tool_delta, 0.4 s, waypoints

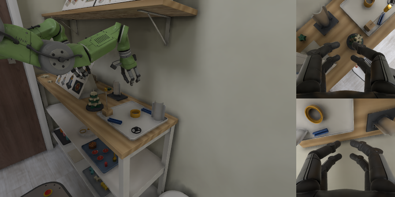R -73 236 777, 20 93 30, -64 -10 76, 20, tips 18 -18 147, 18 18 146, -18 18 146, -18 -18 146. L -340 221 796, 50 87 2, 4 0 -100, 27, tips 18 22 147, 18 -21 147, -18 -21 147, -18 21 147. Base. Camera 403, 3 40 92, 100 -7 0

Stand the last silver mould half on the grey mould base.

R494452497513503453501t500500500i500500500m500500500r500500500 L500500500500500500501i500500500m500500500r500500500 B500500500
